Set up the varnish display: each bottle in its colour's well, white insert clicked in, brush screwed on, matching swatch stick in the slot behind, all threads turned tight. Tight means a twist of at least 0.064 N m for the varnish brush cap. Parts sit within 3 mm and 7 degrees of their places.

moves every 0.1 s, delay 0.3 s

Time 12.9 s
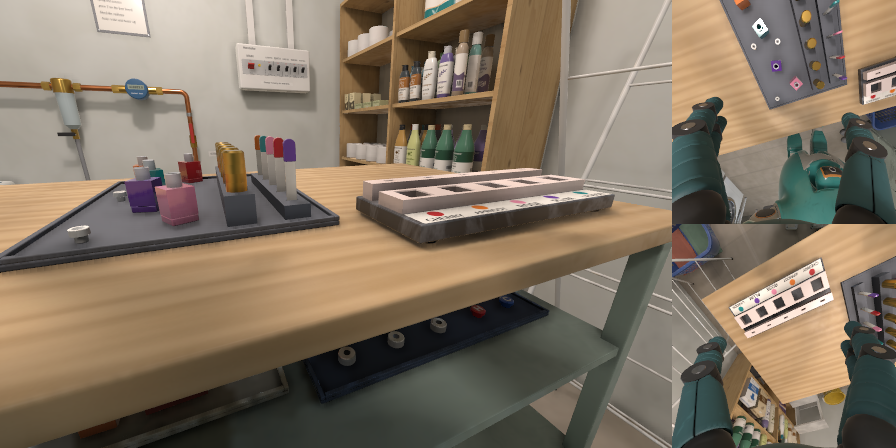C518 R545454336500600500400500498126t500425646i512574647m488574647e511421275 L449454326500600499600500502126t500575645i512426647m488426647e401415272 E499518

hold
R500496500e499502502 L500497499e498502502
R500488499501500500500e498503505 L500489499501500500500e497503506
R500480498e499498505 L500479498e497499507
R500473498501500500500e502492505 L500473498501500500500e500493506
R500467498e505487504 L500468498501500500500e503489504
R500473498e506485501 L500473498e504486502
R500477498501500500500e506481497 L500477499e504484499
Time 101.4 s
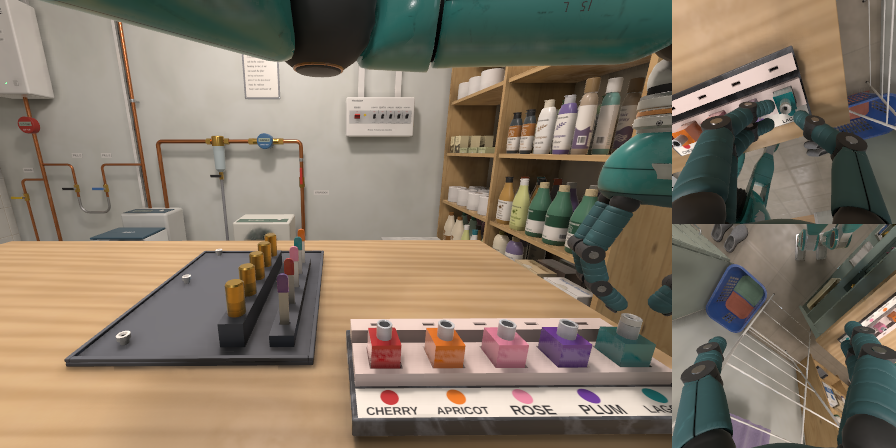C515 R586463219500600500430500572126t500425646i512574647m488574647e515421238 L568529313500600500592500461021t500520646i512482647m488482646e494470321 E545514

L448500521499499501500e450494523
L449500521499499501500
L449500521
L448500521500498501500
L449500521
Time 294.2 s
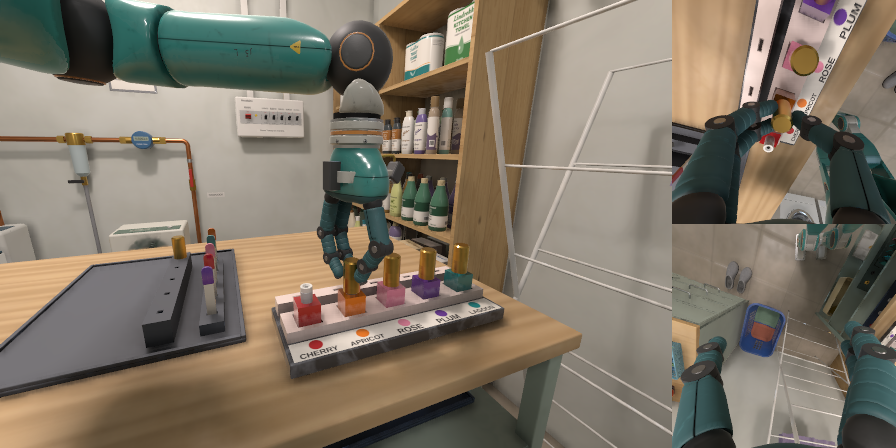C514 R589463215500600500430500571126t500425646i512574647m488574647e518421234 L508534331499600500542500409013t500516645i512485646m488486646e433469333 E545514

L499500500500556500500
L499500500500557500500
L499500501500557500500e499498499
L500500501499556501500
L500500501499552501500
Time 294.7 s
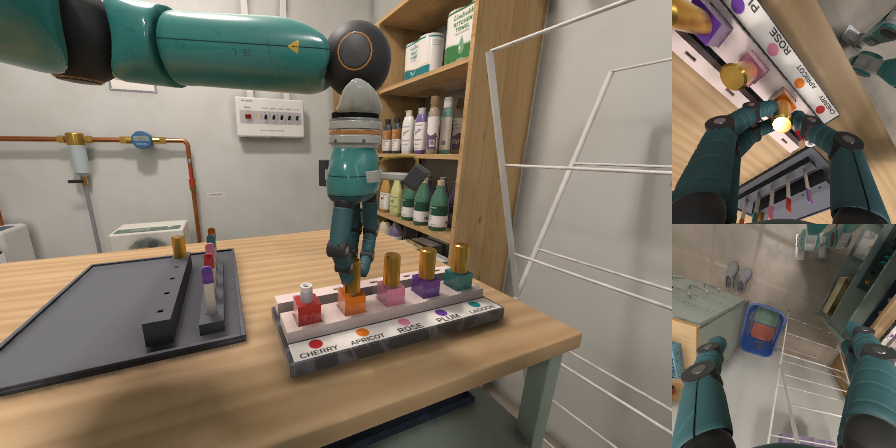C514 R589463215500600500430500571126t500425646i512574647m488574647e518420234 L507534331499600500435500424013t500516645i512485646m488486646e433469333 E545514

L499501500500533500500
L500500500500513500500
Lt500490496i500508497m500507497
L500500500500500500500t500492497i500507498m500505498
Lt500494498i500505498m500504498
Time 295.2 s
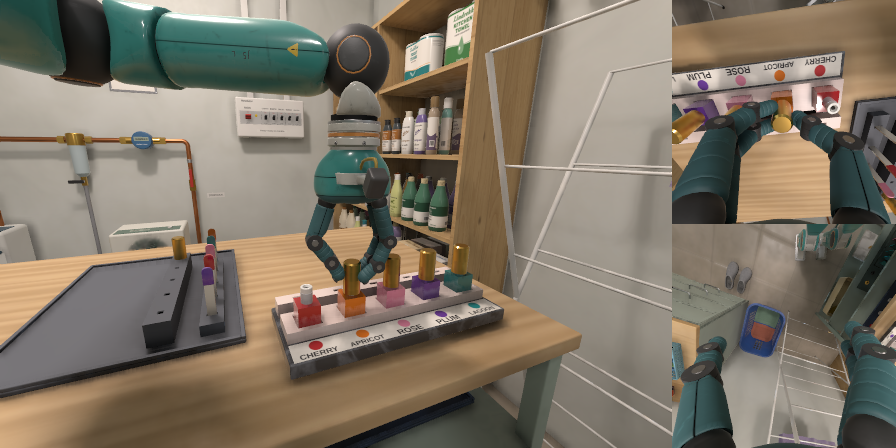C514 R589464215500600500430500571126t500425646i512574647m488574647e518421234 L507534331499600500401499485013t500516645i512485646m488486646e433469333 E545514

L500500500500498500500t500498500i500502500m500502500
L500500500500497500500t500501500i500499500m500499500
L500500500500497500500t500502500i500498500m500498500
L500500500500495500500t500503500i500497500m500497500
L500500500500489500500t500504500i500496500m500496500
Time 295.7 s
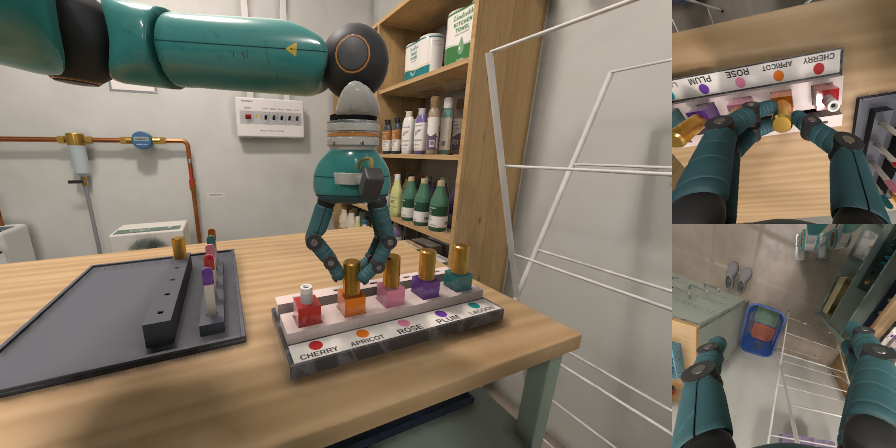C514 R589464215500600500430500571126t500425646i512574647m488574647e518421234 L507534331499600500401499484014t500516645i512485647m488485646e433469333 E545514

L500500499500481500500t500505500i500495500m500495500
L500500499500466500500
L500500499500453500500
L501500499501447500500e501497500
L501500499501444500500
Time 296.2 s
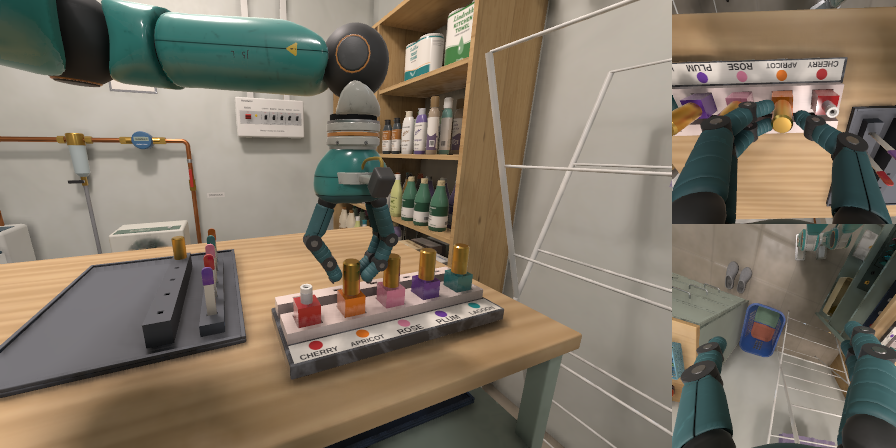C514 R589464215500600500430500571126t500425646i512574647m488574647e518421234 L507534331499600500408499462025t500522645i512480647m488480646e433469333 E545514

L501500500501445499500
L501500500500444499500
L501500500500445499500
L501500500500445500500e502497501
L501500501500445500500
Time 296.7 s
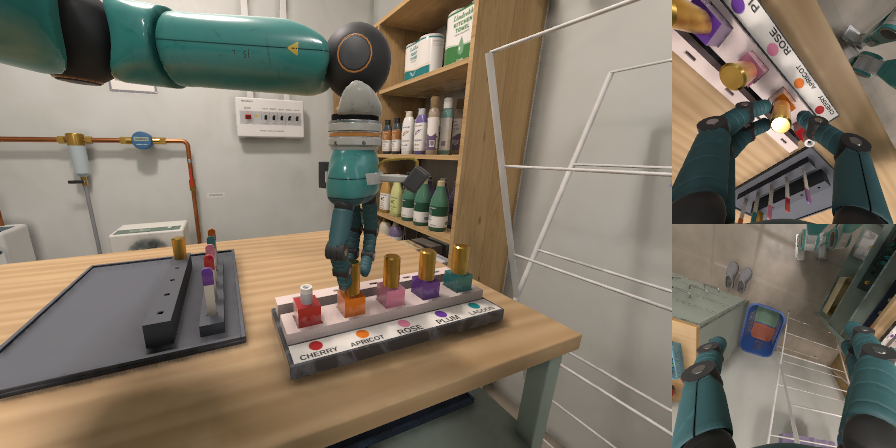C514 R589464215500600500430500571126t500425646i512574647m488574647e518421234 L507534331499600500482500402028t500523645i512478647m488478646e433469333 E545514

L501500501501444500500
L501499501501445500500
L500500500500445500500
L500500501500444500500
L500500501500445500500
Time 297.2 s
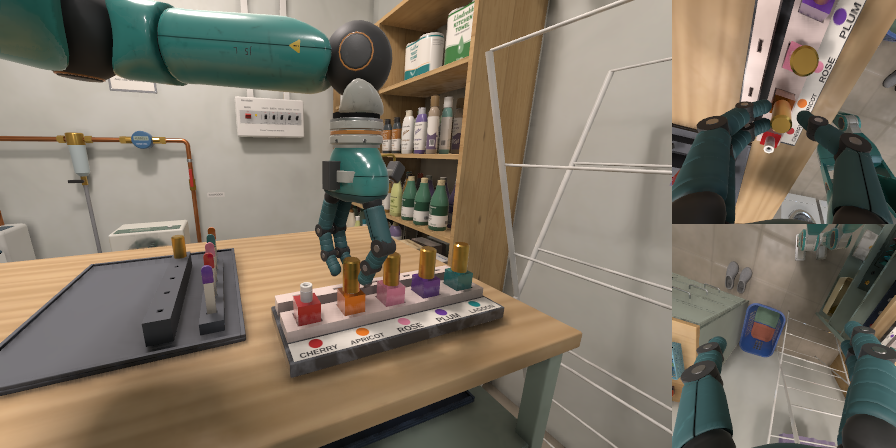C514 R589463215500600500430500571126t500425646i512574647m488574647e518420234 L508533331499600500574501433028t500523645i512478647m488478646e434468333 E545514

L500500501501445500500e500497499
L500500501501445500500
L500500501501445499500
L499502500500445500500
L499500501500444500500
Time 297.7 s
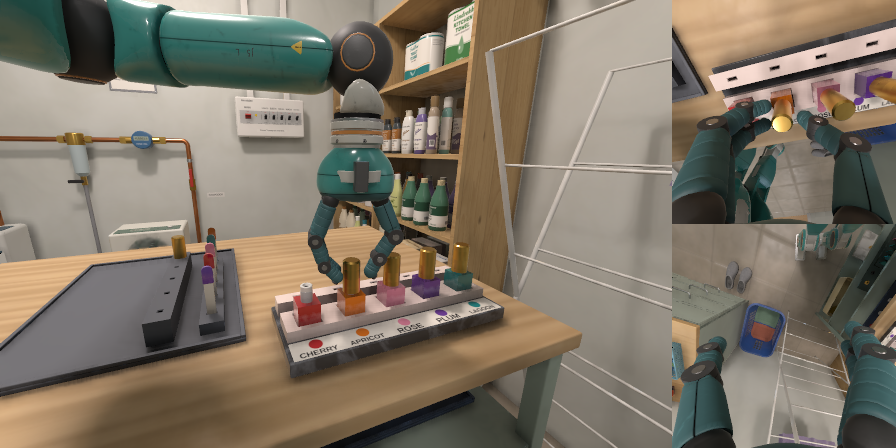C514 R589463215500600500430500571126t500425646i512574647m488574647e518420233 L508533332499600500592501538028t500523645i512478647m488478646e434468333 E545514

L499499501500445500500t500496500i500504500m500503500e499496500
L499500500501445500500t500495500i500505500m500504500
L499500500501448500500t500495500i500505500m500504500
L500500500500464499500t500495500i500505500m500504500
L500500500500483499500t500495500i500505500m500504500
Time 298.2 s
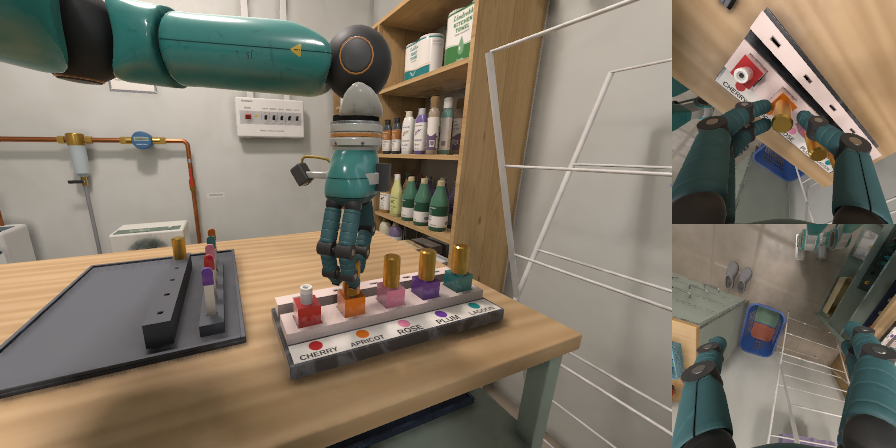C514 R589464215500600500430500571126t500425646i512574647m488574647e518421234 L507534332499600499526501597025t500521645i512480647m488479646e434468333 E545514

L500500500500495500500t500495500i500505500m500504500
Lt500501500i500500499m500504501
L500500500500502500500t500496498i500504498m500502499
L500500500500507500500t500488495i500509496m500507497
L500500500500525500500t500481492i500514495m500511495
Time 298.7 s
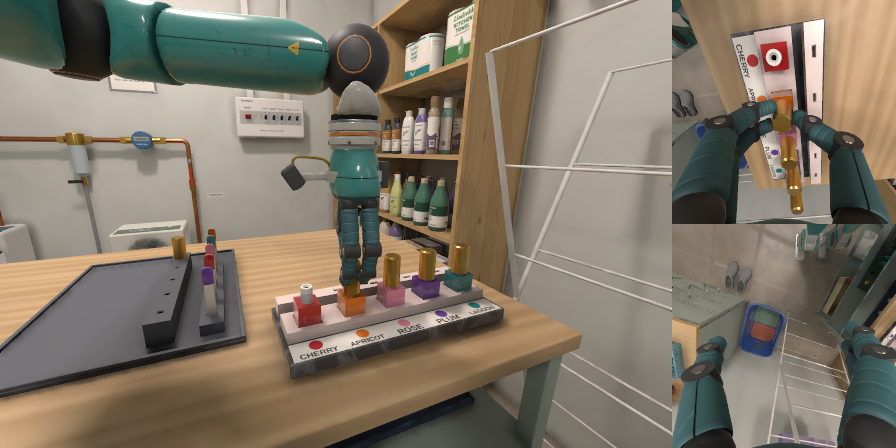C514 R589464215500600500430500571126t500425646i512574647m488574647e518421234 L507534332499600500482500598015t500517646i512484647m488484647e433468333 E545514

L501500500500544500500t500485494i500511496m500509496
L501500499500554501500
L501500499500557501500t500485494i500513496m500510496
L501500499499557500500t500483493i500515495m500512496e501498500
L501500499499556500500t500482492i500516494m500513495
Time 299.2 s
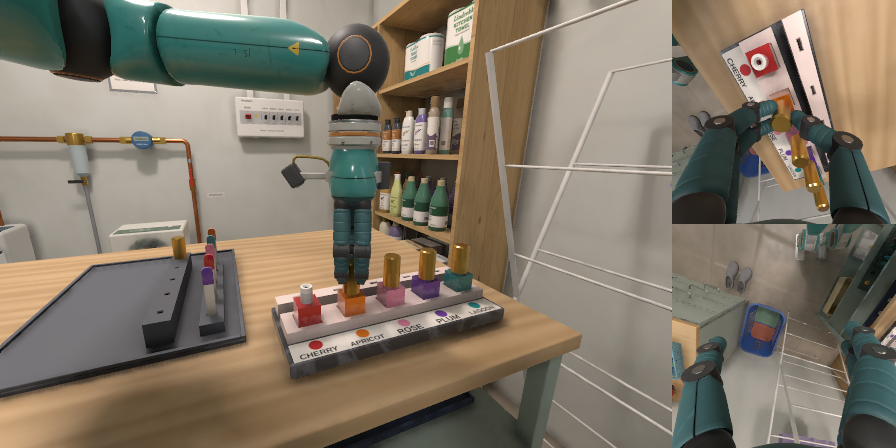C514 R589464215500600500430500571126t500425646i512574647m488574647e518421234 L508534332499600500537500593013t500515645i512485646m488485646e433468333 E545514

L500500499500556500500
L500500499500556500500
L500500499500557500500
L500500499499557501500
L500500499499557501500
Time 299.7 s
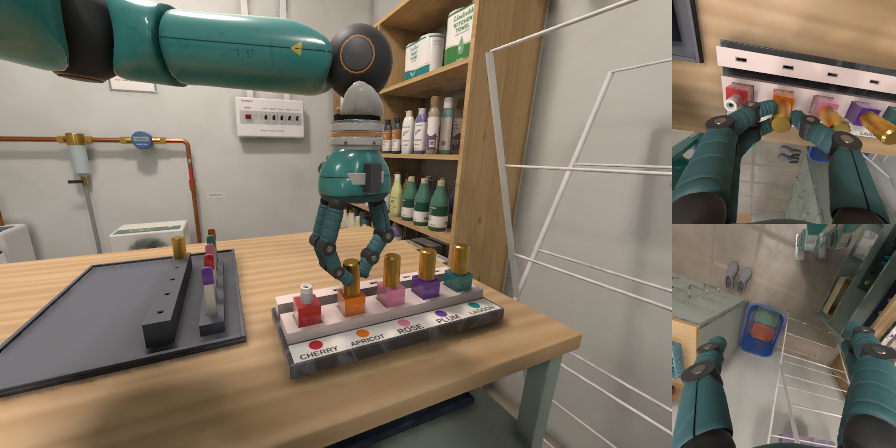C514 R589464215500600500430500571126t500425646i512574647m488574647e518421234 L508534331499600500597501526012t500514645i512485647m488485646e434468333 E545514

L500500499500556500500e500498500
L499500499500556500500
L499500499499556500500
L499500500499556500500
L499500500500556500500t500485493i500514494m500512495
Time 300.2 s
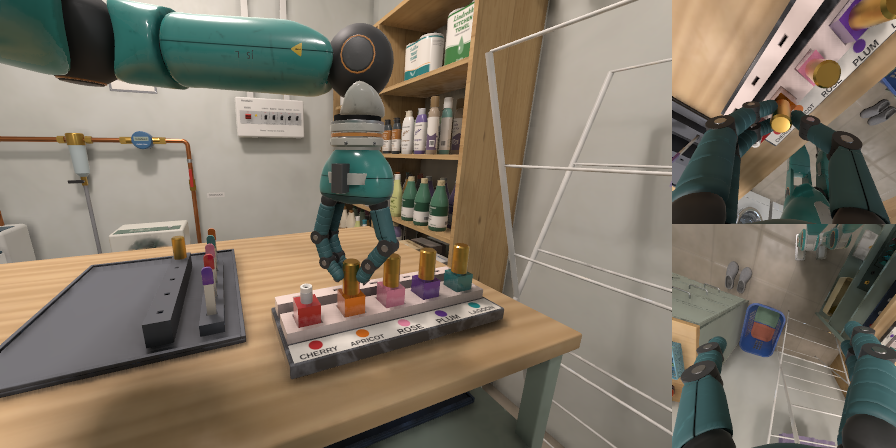C514 R589464215500600500430500571126t500425646i512574647m488574647e518421234 L508534331499600500571501429012t500514645i512485647m488485646e434469333 E545514

L499500500500557500500t500488495i500512496m500509497
L499499500499557500500t500486494i500513495m500510496
L500499500499557500500t500484493i500516494e500497500
L500500500500553501500t500482492i500520492m500507497
L500500499500534501500m500504498
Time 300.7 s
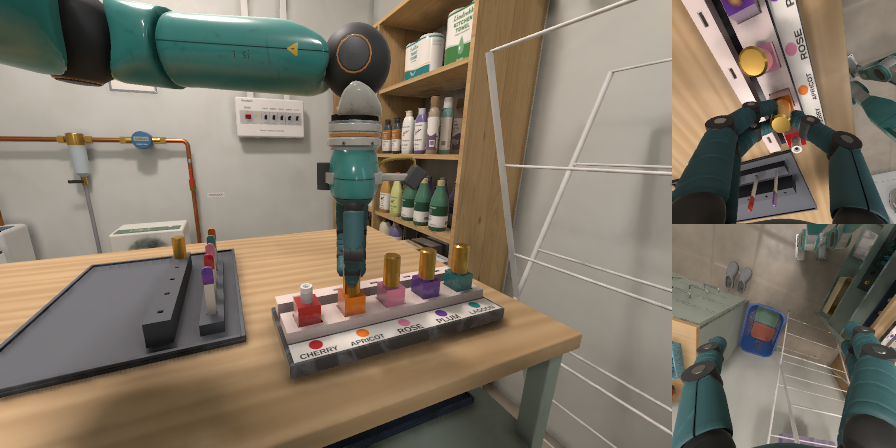C514 R589463215500600500430500571126t500425646i512574647m488574647e518421234 L507534331499600500475500403011t500514645i512484647m488488645e433469333 E545514

L501500499500513500500i500524491
Lt500483492i500525490m500501500
hold
Lt500487494i500519493
Lt500496498i500507498m500500499
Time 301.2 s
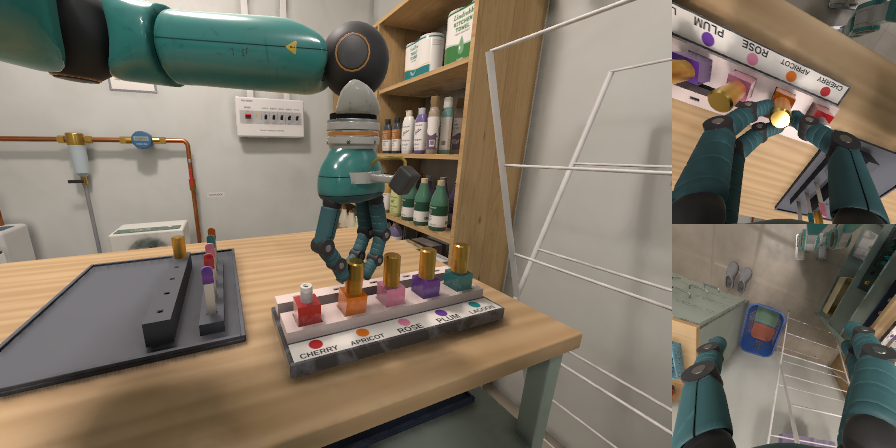C514 R589463215500600500430500571126t500425646i512574647m488574647e518420234 L507534331499600500424500434008t500513645i512482648m488494644e433468333 E545514

Lt500501500i500499500m500499500
Lt500502500i500498500m500498500
Lt500503500i500497500m500496500
Lt500504500i500496500m500495500
Lt500508500i500494499m500486502
Lt500507500i500498499m500484503
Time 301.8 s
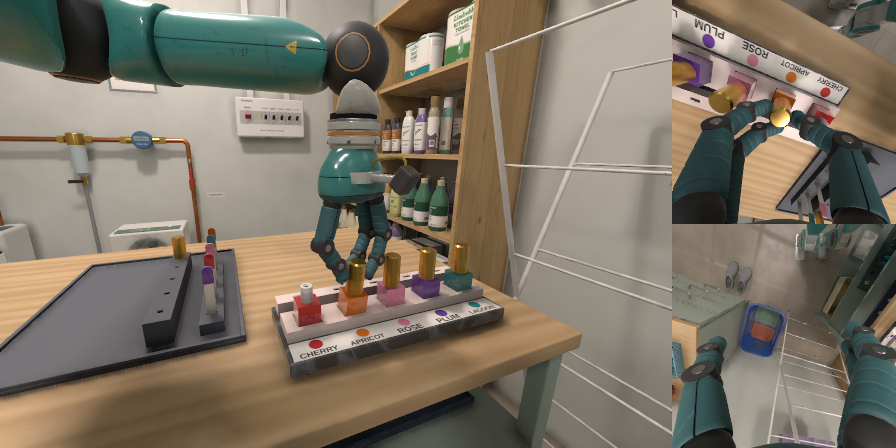C514 R589463215500600500430500571126t500425646i512574647m488574647e518420234 L507534331499600500424499435012t500515645i512479648m488493643e433468333 E545514

Li500500499m500489503
hold
Li500502500
Lt500501501
hold
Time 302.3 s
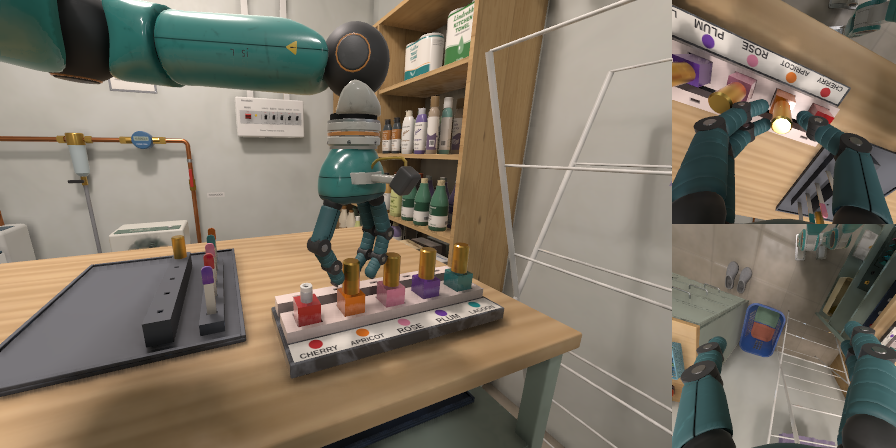C514 R589463215500600500430500571126t500425646i512574647m488574647e518420234 L507534331499600500424499435030t500524646i512477647m488477647e433468333 E545514

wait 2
L499489500
L498477501500499500500i500499500
L493469504500494500500
L485469509500488500500
L474476516500480500500t500501500
L464486521499473500500
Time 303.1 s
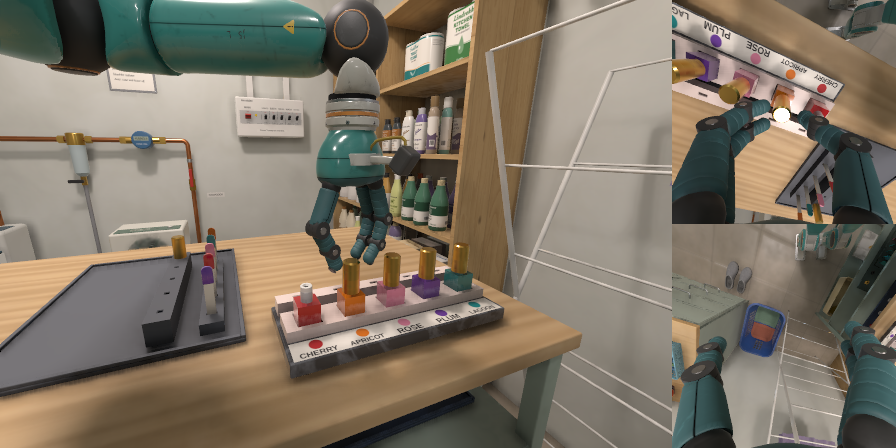C514 R589463215500600500430500571126t500425646i512574647m488574647e518420234 L505524332499600500428500430030t500524646i512476647m488477647e431465332 E545514

L459494523499469500500
L458497524500467500500
L458499525501467500500
L457499525501467500500
L457499524500467500500
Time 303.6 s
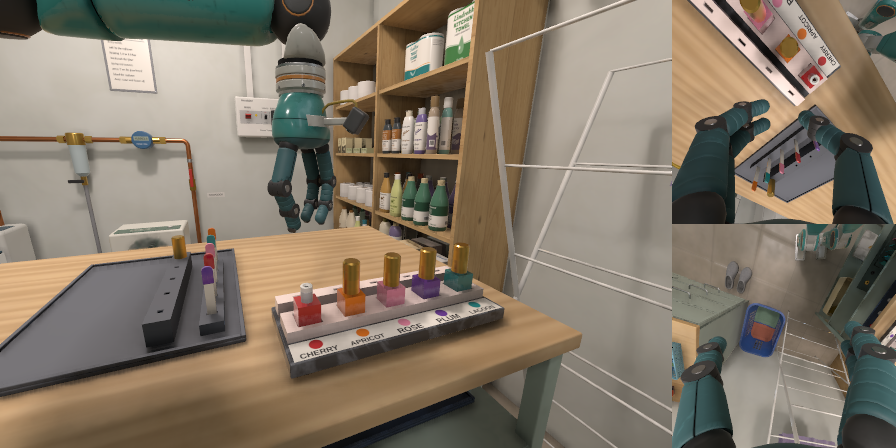C514 R589463215500600500430500571126t500425646i512574647m488574647e518420234 L485518344500600499474499404031t500525646i512476647m488477647e415458326 E545514

L458499524500467500500
L458499525500468500500
L458499525500468500500
L457499524500467500500
L458499524500467500500
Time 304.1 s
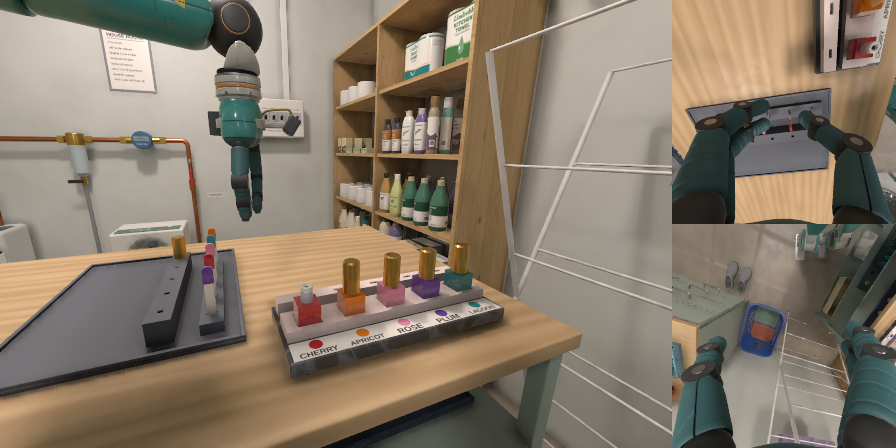C514 R589463215500600500430500571126t500425646i512574647m488574647e518420234 L465518356500600499528499404031t500525646i512476647m488477647e401452317 E545514

L457499524500468500500
L457499524501468501500
L459502524501468501500
L462506522500470500500
L471514517500477500500
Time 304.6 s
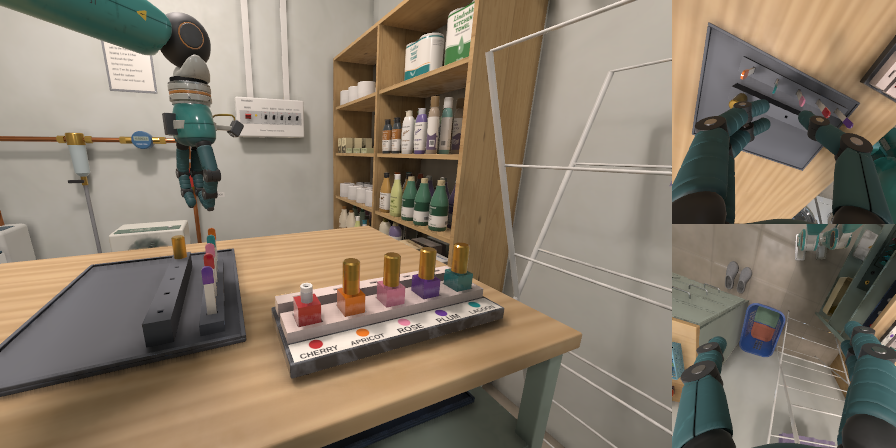C514 R589463215500600500430500571126t500425646i512574647m488574647e518420234 L443518369501600499578499437031t500525646i512476647m488477647e396448312 E545514

L480521511500485501500
L489524506500492500500
L495522503501496500500
L498519501
L500515500
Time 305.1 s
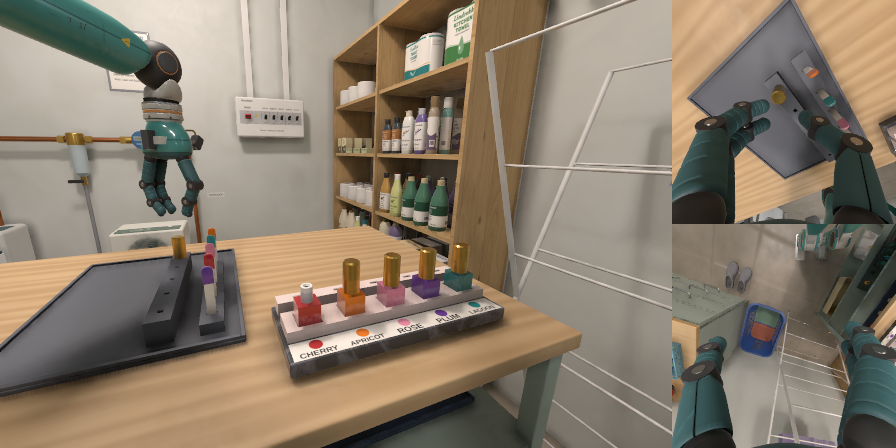C514 R589463215500600500430500571126t500425646i512574647m488574647e518420234 L429527377501600498596499471031t500525646i512476647m488477647e396450313 E545514

L500509500
hold
hold
hold
hold
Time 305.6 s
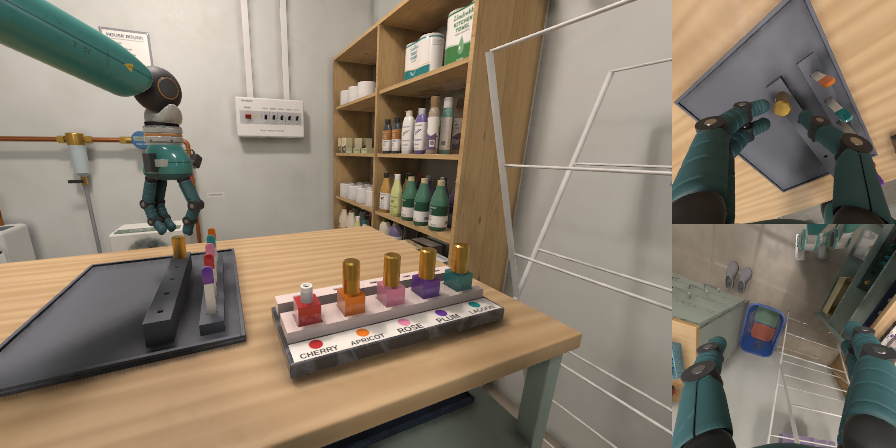C514 R589463215500600500430500571126t500425646i512574647m488574647e518420234 L429532377501600499596499472031t500525646i512476647m488477647e396452314 E545514

L501508500
L501517501
L500519500
L500514500
L500508500
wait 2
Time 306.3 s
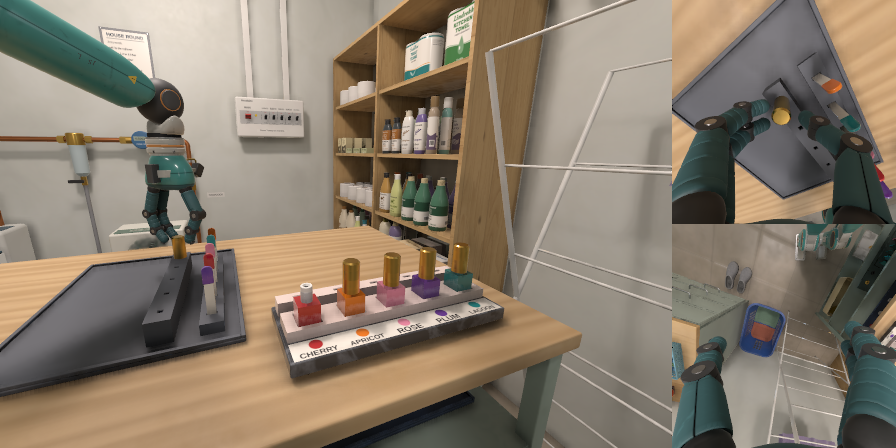C514 R589463215500600500430500571126t500425646i512574647m488574647e518420234 L429539377501600499596499472031t500525646i512476647m488477647e397454315 E545514

Lt500495500i500505500m500504500
Lt500494500i500506500m500505500
Lt500494500m500505500
Lt500494500i500506500m500505500
Lt500494500i500506500m500505500
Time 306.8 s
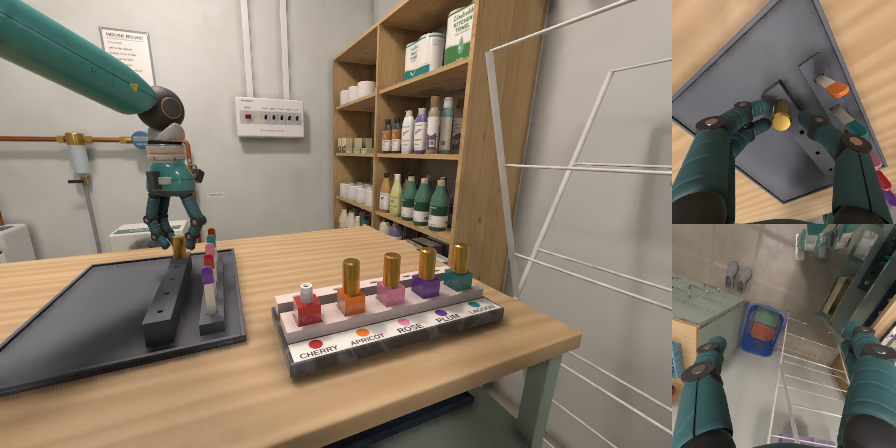C514 R589463215500600500430500571126t500425646i512574647m488574647e518420234 L429540378501600499596499472023t500521646i512480647m488480647e397454315 E545514

Lt500494500i500506500m500505500
Lt500499500i500501500m500505500
Lt500494498i500505498m500503499
Lt500489495i500508496m500507497
Lt500487494i500510496m500508496
L500499500t500490495i500507497m500506497
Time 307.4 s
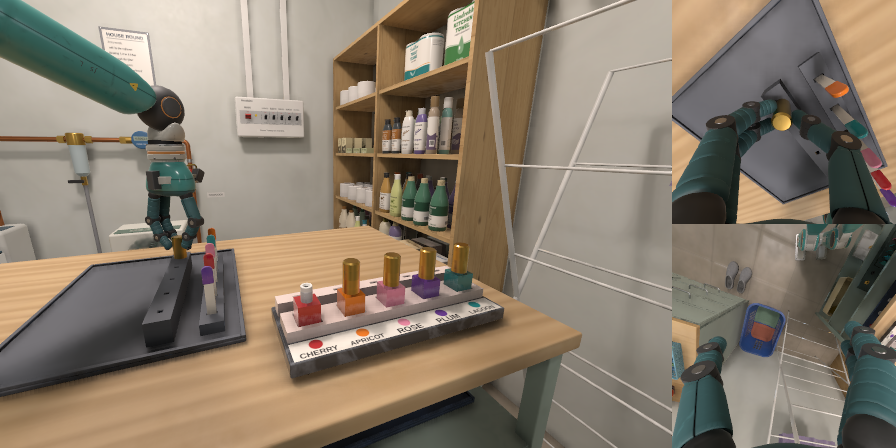C514 R589463215500600500430500571126t500425646i512574647m488574647e518420234 L429539378501600499596499472015t500517647i512484647m488485647e397454315 E545514

L500493500
L500486500i500508497m500507497
L500481500
L501478499t500490496
L501478500
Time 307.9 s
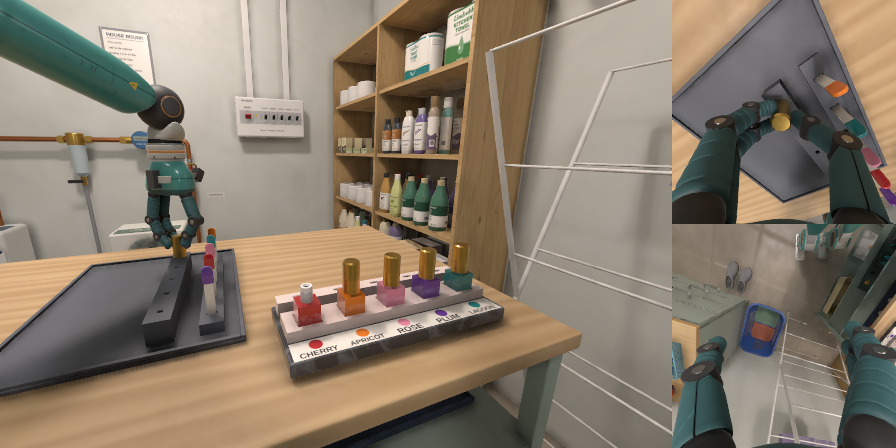C514 R589463215500600500430500571126t500425646i512574647m488574647e518420234 L429537378501600499596499472013t500515645i512485647m488485646e397453314 E545514

L500482500
L500490500
hold
hold
L500489500
